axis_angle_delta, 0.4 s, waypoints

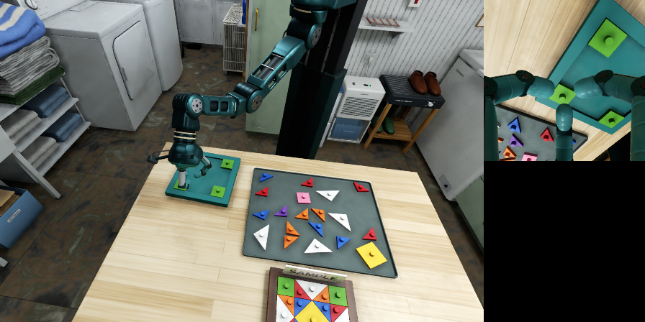R 696 79 127, 0 0 -100, -81 -59 0, 24, tips 0 -20 136, 18 10 136, -18 10 136. Base. Camera 932 526 732, -50 -47 -73, -72 70 4

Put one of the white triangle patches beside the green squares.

position: -0.1 0.1 0.0; gripper: 2.4; thumb: 0.0 0.0 0.0; index: 0.0 0.0 0.0; middle: 0.0 0.0 0.0
base: 0.1 0.0 6.8
